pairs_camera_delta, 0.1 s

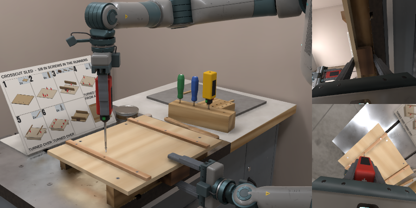R -143 11 1162, 0 95 32, 2 -32 95, 42. L 51 195 1230, -73 -22 64, -1 95 32, 70. Base. Camera 624, 1 -95 -32

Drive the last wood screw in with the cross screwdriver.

R: position x=+0 y=+0 z=+1 rotation rx=-0.2 ry=-0.1 rz=+0.1 grip=-10 | L: position x=+0 y=+0 z=+0 | base forward=+0 left=+0 turn_left=+0.0
